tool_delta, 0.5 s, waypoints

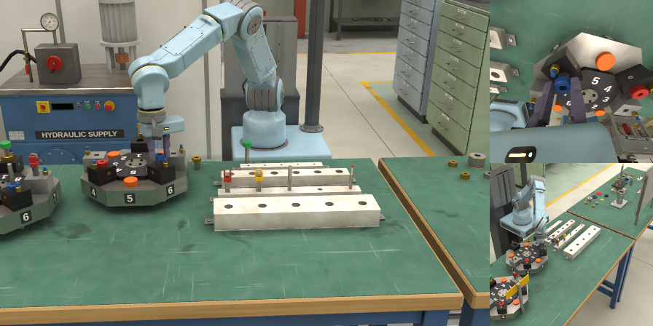R -225 519 1241, 0 100 -2, -88 -1 -48, 26. Base. Camera 655, 0 40 92, 100 0 0

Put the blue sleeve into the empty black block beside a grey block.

R500500514500500500487 B500500500
